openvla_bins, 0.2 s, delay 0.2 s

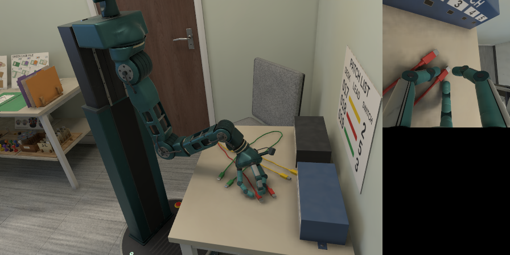R 233 224 980, 25 94 -25, -81 6 -58, 29, tips 0 -23 152, 20 11 152, -20 12 152. Base. Camera 744, -14 -85 -50

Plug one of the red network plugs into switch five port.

128 128 129 128 128 128 46 128 129 128 127 127 128 130 127 128 128 128 128
